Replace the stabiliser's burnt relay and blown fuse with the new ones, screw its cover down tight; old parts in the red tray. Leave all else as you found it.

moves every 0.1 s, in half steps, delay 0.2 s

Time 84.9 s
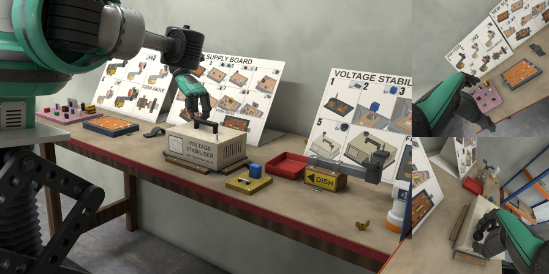C519 R496591568501600500564500424031t515524624i524570625m506570625r490541566l479539559e487531505 L365552623500600500436500423096t515512623i521394624m504394625r487393622l472396602e311559555

Ri500501500
R500498500500498500500t500504500i500497500m500496500
R500498500500496500500
R500498500500492500500m500496500
R500498500500488500500t500503500i500497500m500496500
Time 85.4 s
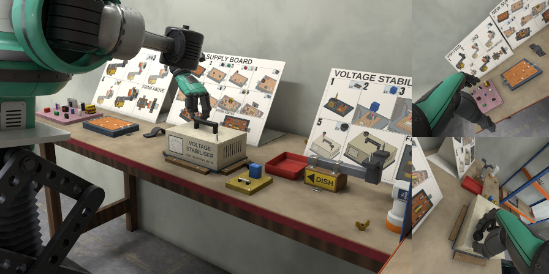C519 R496591568500600500565500424028t515526624i524569625m506569625r490541566l479539559e487531505 L365552623500600500436500423096t515512623i521394624m504394625r487393622l472396602e311559555

R500498500500478500500t500503500i500497500m500496500e516490491
R500498500500462500500t500503500m500498500
R500498500502430499500t500499500i500497500m500501500
R501500502502402499500t500499500i500501500m500499499
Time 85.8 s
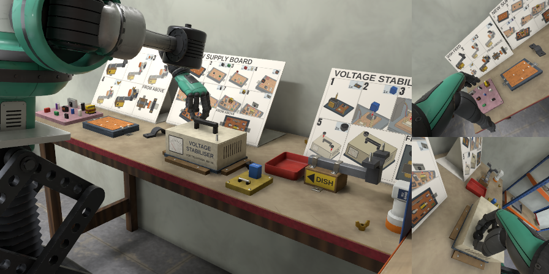C519 R496591568500600500574500432021t515529624i524565625m506565625r490541566l479539559e488530504 L365552623500600500436500423096t515512623i521394624m504394625r487393622l472396602e311559555

R500500500500386497500t500505499i499499500m500496499r500500499e564470432
R499500498499384498500t501511497i499497499m500493498r500500497l500500497
R499498498500382500500t501515496i499494499m500493498e558468417
R500498500500382500500r500500497
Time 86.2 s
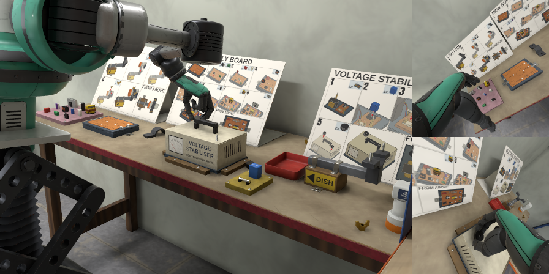C519 R496591568501600500600499495021t516529624i523565625m506565625r490541566l479539559e499526494 L365552623500600500436500423096t515512623i521394624m504394625r487393622l472396602e311560555

R502500499500382500500m500493497r500500497l501500498e542474411
R502500499500384500500t499513496l501501498
R502500499500390500500m500493498r500500497l501501498
R502502499500398500500r500500497l500500498e515472452
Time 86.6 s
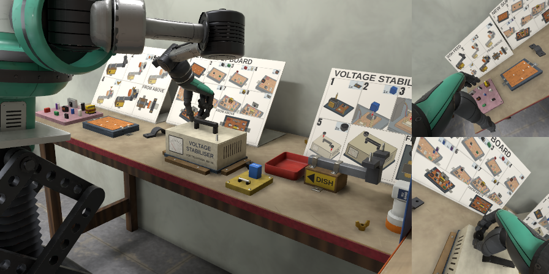C519 R496591568500600499571500571018t516530624i523563625m506564625r490540562l479540556e510521477 L365552623500600500436500423096t515512623i521394624m504394625r487393622l472396602e311560555

R502500499501410502500
R503500500501422502500r500501497l500500498
R503502500500430503500
R503502500498432501500
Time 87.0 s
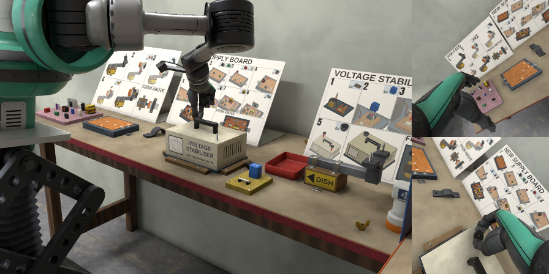C519 R496591567501600500509500600018t516531624i523563625m506565625r490540559l479540553e513515466 L365552623500600500436500423096t515512623i521394624m504394625r487393622l472396602e311559555

R502500503500430500500r499501499l500501499
R502500503500428500500e492558513
R501500502501426502500e486572522
R503502500500412503500r500501499l500501499
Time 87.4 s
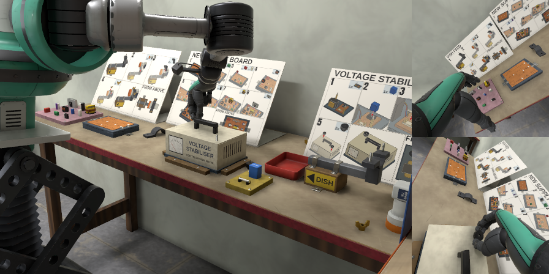C519 R496591568501600500461500592018t516530624i523563625m506564625r490542557l479541552e513517467 L365552623500600500436500423096t515512623i521394624m504394625r487393622l472396602e311559555

R501502502498400501500
R500500503498406501500
R498500501498426501500
R498500501498454501500t497513496r500501500
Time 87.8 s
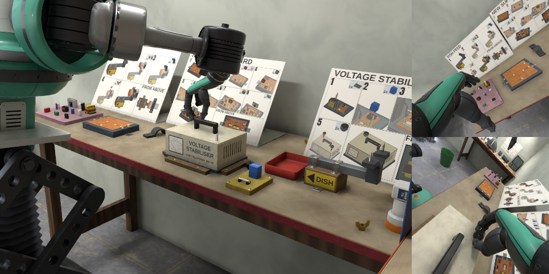C519 R497591568501600501414500551018t517530624i523563625m506564625r490543556l478542551e509528475 L365552623500600500436500423096t515512623i521394624m504394625r487393622l472396602e311559555

hold
hold
hold
R498500501497504500500t498508498i500498499m500496499
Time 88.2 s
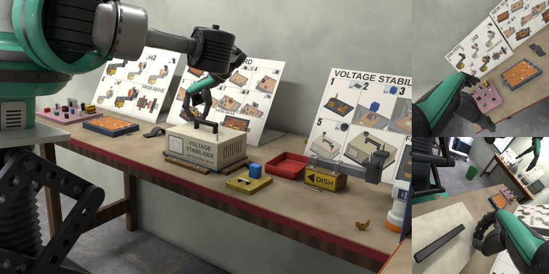C519 R497591568500600501404500526018t517530624i523563625m506564625r490543556l478542551e504529485 L365552623500600500436500423096t515512623i521394624m504394625r487393622l472396602e311559555

R498500501497510500500t500501500i500499500m500499500
R498500501498528501500t500499500i500501500m500501500
R500502500500550500500t500499500i500502500m500502500e525496453
R500502500500578500500t500499500i500503500m500503500
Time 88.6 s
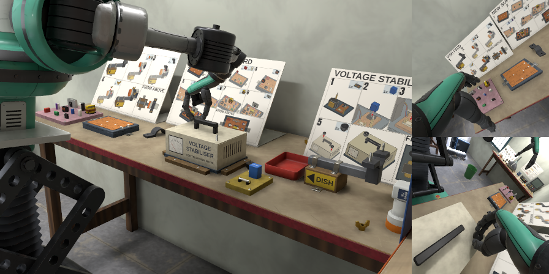C519 R497591568500600500405500531020t517529624i524563625m506564626r490543556l478542551e504529485 L365552623500600500436500423096t515512623i521394624m504394625r487393622l472396602e311559555

R500500500500600500500t500499500i500503500m500503500
R499498498501600502500t500497500i500504500m500504500e529472427
R499496498503588500500r500499502l500499501
R499498498501580502500r500498503l500498504
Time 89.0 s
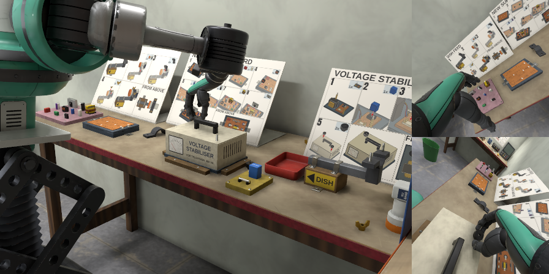C519 R497592568501600499437501578025t517527624i524567625m506567626r490543556l478542551e510528472 L365552623500600500436500423096t515512623i521394624m504394625r487393622l472396602e311559555

R498500501501576502500t499499500r500499503l500499503
R498500501501576502500t499499500i500501500r500498506l501498505e503492490
R498500501500578500500r500499505l501500503
R498498501500586500500r500500504l500500503
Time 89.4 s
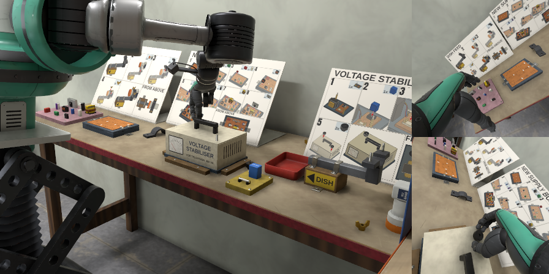C519 R496592568500600500488500599030t516524624i524569625m506570626r490542559l478540554e513521464 L365552623500600500436500423096t515512623i521394624m504394625r487393622l472396602e311560555

R500496503502596499500r500500502l500500502
R501498502502606499500r500500502
R502498503500614500500e475522572
R501500502500618500500r500500502l501500501
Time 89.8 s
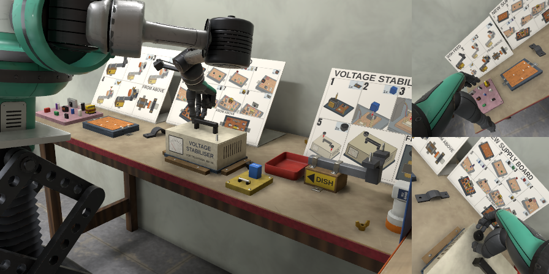C519 R496591568500600500548500588031t516524624i524570625m506570626r490541564l478540558e512524466 L365552623500600500436500423096t515512623i521394624m504394625r487393622l472396602e311560555

R501500502500618500500e456522593
R500500500498618501500
R500500500496620501500l500499501
R498502497496620501500e432522588
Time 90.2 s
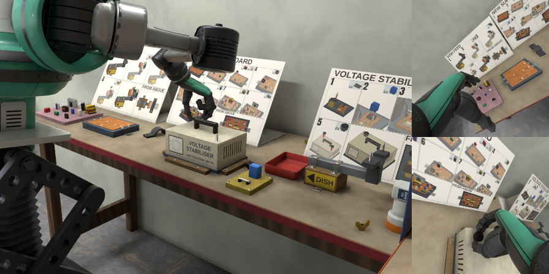C519 R497591568500600502597500526031t516524624i524570625m506570626r490541566l479540559e506528481 L365552623500600500436500423096t515512623i521394624m504394625r487393622l472396602e311559555

R496502498497618502500e433494585
R496500498497602502500e442474571
R498498497497580502500
R499498498497550500500
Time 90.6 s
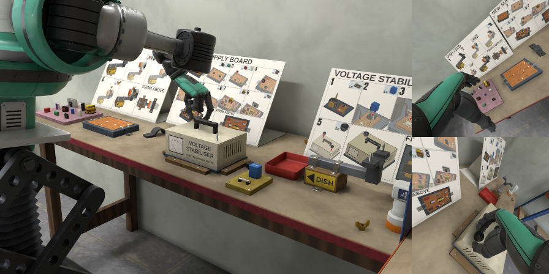C519 R497591569500600502584501446031t516524624i524570625m506570626r490541566l479539560e494532498 L365552623500600500436500423096t515512623i521394624m504394625r487393622l472396602e311560555

R499500498498524501500
hold
R499500498500500500500
hold
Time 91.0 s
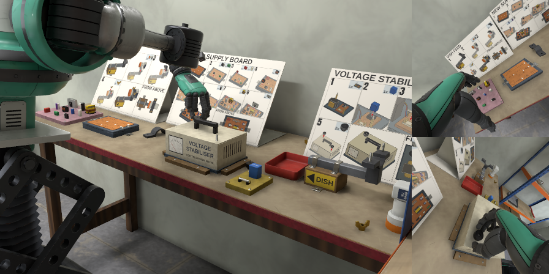C519 R496591568500600500564500423031t516524624i524570625m506570626r490541566l479539560e487530505 L365552623500600500436500423096t515512623i521394624m504394625r487393622l472396602e311559555

Ri500501500m500499499
R502498499500498500500t499505500i500496500m500494499
R502498499500496500500m500495500
R500498500500494500500m500496500
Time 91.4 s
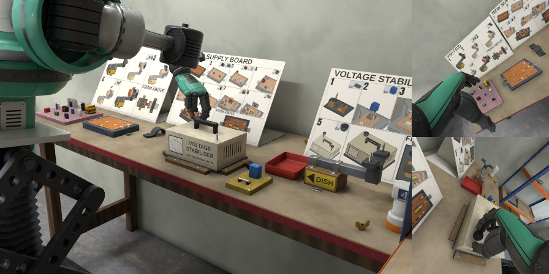C519 R496591568500600500564500423031t516524624i524570625m506569625r490541566l479539560e487530505 L365552623500600500436500423096t515512623i521394624m504394625r487393622l472396602e311559555

R500500500500490500500t500504500i500496500m500496500
R500500500500482500500t500504500i500496500m500501500
R500498500500470500500t500499500i500496500m500501500e520490486
R500498500500444500500t500501500i500501500m500499500
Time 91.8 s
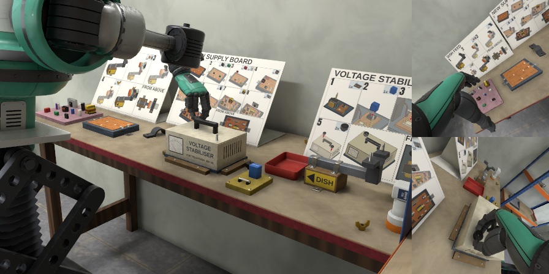C519 R497591568500600500568500427021t515529625i524565625m506565625r490541566l479539560e487530505 L365552623500600500436500423096t515512623i521394624m504394625r487393622l472396602e311559555

R500500500500412500500t500506498i499498499m500495498r500500499l500501499
R500500500500390500500t501511497i499496499m500493498r500500497l501500497e564470438
R499500498500384500500t500513497i499495499m500493498
R499498498502384499500t500513497i499495499r500500497l501501497
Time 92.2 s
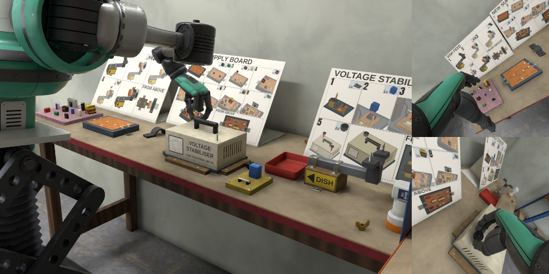C519 R496591568500600500594500466020t516530624i524564625m506565625r490541566l479539559e494528499 L365552623500600500436500423096t515512623i521394624m504394625r487393622l472396602e311559555

R500498500502382499500t500514496m500493498r500500497l501500497e555472412
R502500499500382500500m499492497r500500497
R502500499500382500500t499514496r500500497l500500498e537474414
R502500499500388500500r500500497l500500498
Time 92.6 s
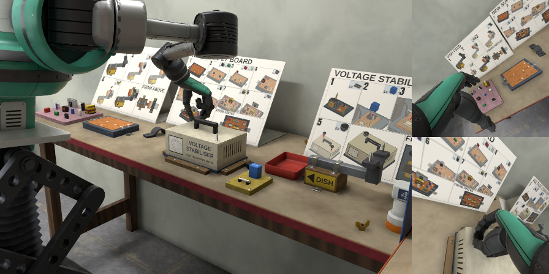C519 R496591568500600500588500547018t516531624i523563625m506564626r490540562l479539555e507521483 L365552623500600500436500423096t515512623i521394624m504394625r487393622l472396602e311559555

R502500499500394500500e518476443
R503502498500404500500i500495498r500501497l500501498e510470466
R504502499501416502500
R503502500501428502500
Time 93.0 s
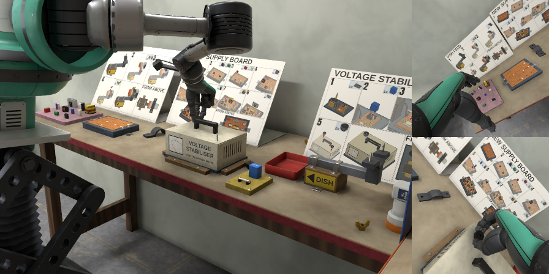C519 R496591568501600499529501596018t516531624i523563625m505564625r491540559l479539553e512516469 L365552623500600500436500423096t515512623i521394624m504394625r487393622l472396602e311559555

R504500502501434502500t498513496r499501499l500501499
R504500502498434501500
R504500502498430501500e496554508
R502500503501428502500i499496499m501492497r500501499l500501500e490572514
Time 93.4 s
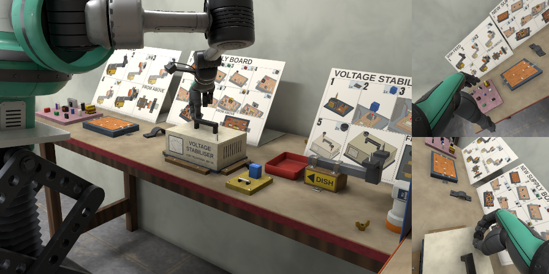C519 R496591567501600500478500598018t516531624i524562624m505564625r490542557l479541551e513513466 L365552623500600500436500423096t515512623i521394624m504394625r487393622l472396602e311559555

R504500502501422502500
R504500502500406503500
R502502503498402501500
R500500503500416503500
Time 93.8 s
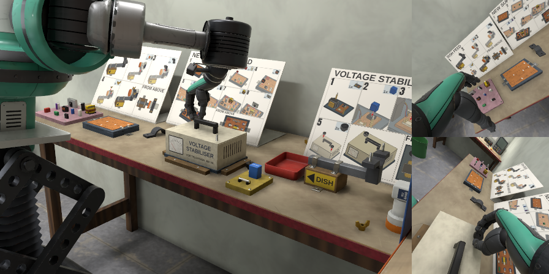C519 R496591567501600500431501573018t516531624i524563625m507564625r490543556l478542551e511524470 L365552623500600500436500423096t515512623i521394624m504394625r487393622l472396602e311560555

R500500503498440501500
R500500503498468501500
hold
Rt496514496
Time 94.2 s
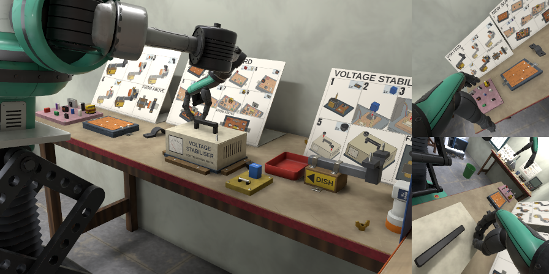C519 R497591568500600501404500528018t516530624i524563625m507564625r490543556l478542551e505528484 L365552623500600500436500423096t515512623i521394624m504394625r487393622l472396602e311559555

hold
R500500500500500500500
hold
hold
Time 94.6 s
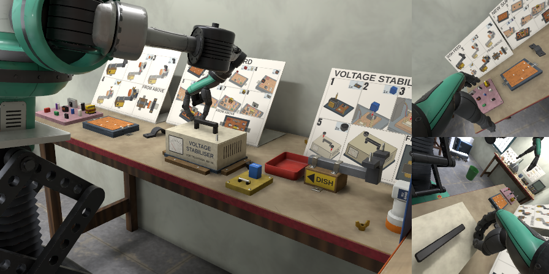C519 R497591568500600501403500526018t516530624i524563625m507564625r490543556l478542551e504528486 L365552623500600500436500423096t515512623i521394624m504394625r487393622l472396602e311559555

hold
R500500503498506501500t498510497i500497499m499494498
R498500504498512501500t500503500i500499500m500498500
R500500503498528501500t500499500i500501500m500501500
R500500503498550501500t500499500i500502500m500501500
